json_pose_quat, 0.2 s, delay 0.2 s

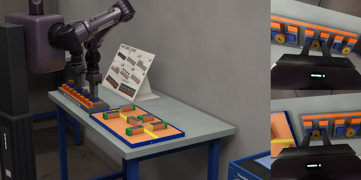R 327 -92 65, 0 0 -100, 27 96 0, 39. L 395 133 65, 0 0 -100, 18 98 0, 39. Base. Camera -1131 -1803 744, 69 66 -28, 69 -72 0
{"right": {"position": [0.327, -0.092, 0.065], "rotation": [0.000, 0.136, 0.991, 0.000], "gripper": 0.039}, "left": {"position": [0.395, 0.133, 0.065], "rotation": [0.000, -0.092, -0.996, 0.000], "gripper": 0.039}, "base": [0.000, 0.000, 0.000]}

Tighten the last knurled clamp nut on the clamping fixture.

{"right": {"position": [0.327, -0.091, 0.065], "rotation": [0.000, 0.138, 0.990, 0.000], "gripper": 0.017}, "left": {"position": [0.394, 0.134, 0.065], "rotation": [0.000, -0.094, -0.996, 0.001], "gripper": 0.017}}
